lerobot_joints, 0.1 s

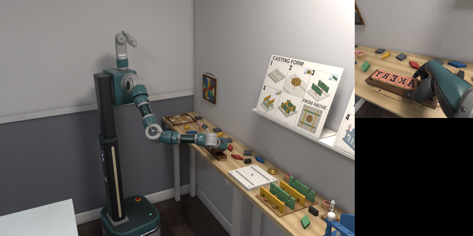R joints -9 46 37 66 95 -74 -31, 405 -536 52, 18 60 -78, 98 -15 11, 23, tips 14 20 125, 14 69 125, 7 45 63, -10 42 56, -22 42 51. Torso joints 779. Base. Camera -670 -1804 882, 50 79 -36, 84 -54 -2
{"j1.pos": -8.8, "j2.pos": 45.8, "j3.pos": 37.4, "j4.pos": 65.9, "j5.pos": 95.4, "j6.pos": -74.1, "j7.pos": -31.3, "grip.pos": 24, "thumb_x.pos": 14.3, "thumb_y.pos": 19.5, "thumb_z.pos": 124.5, "index_x.pos": 14.4, "index_y.pos": 69.3, "index_z.pos": 125.5, "middle_x.pos": 6.6, "middle_y.pos": 44.9, "middle_z.pos": 62.6, "ring_x.pos": -9.9, "ring_y.pos": 42.0, "ring_z.pos": 56.0, "little_x.pos": -21.8, "little_y.pos": 42.0, "little_z.pos": 50.7, "t1.pos": 779.4, "forward.pos": 0.0, "left.pos": 0.0, "turn_left.pos": 0.0}

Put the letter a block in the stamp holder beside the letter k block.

{"j1.pos": -7.5, "j2.pos": 47.5, "j3.pos": 34.7, "j4.pos": 64.5, "j5.pos": 94.0, "j6.pos": -74.6, "j7.pos": -28.5, "grip.pos": 8, "thumb_x.pos": 15.9, "thumb_y.pos": 32.6, "thumb_z.pos": 121.7, "index_x.pos": 16.3, "index_y.pos": 56.2, "index_z.pos": 122.5, "middle_x.pos": 6.6, "middle_y.pos": 45.0, "middle_z.pos": 62.6, "ring_x.pos": -10.4, "ring_y.pos": 41.5, "ring_z.pos": 56.6, "little_x.pos": -21.3, "little_y.pos": 41.6, "little_z.pos": 50.8, "t1.pos": 779.4, "forward.pos": 0.0, "left.pos": -0.1, "turn_left.pos": 0.0}
